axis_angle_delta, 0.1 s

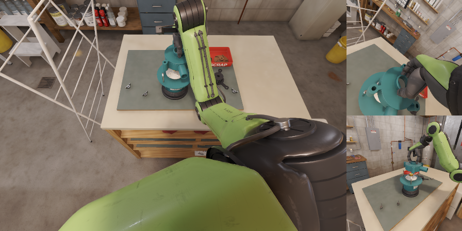R 570 -252 280, 2 -3 -100, 95 -33 3, 38, tips 14 18 124, 24 70 125, 7 72 125, -10 43 56. Base. Head -24 63. Camera 110 -25 694, 41 -18 -89, -40 -92 0

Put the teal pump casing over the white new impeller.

position: 0.8 1.2 -1.2; rotation: 0.07 -0.07 0.99 2.8; gripper: 2.3; thumb: 0.4 4.0 -1.4; index: -0.2 -1.9 -0.6; middle: -0.1 -1.8 -0.7; ring: 0.0 0.0 0.0
base: 0.0 0.0 0.0
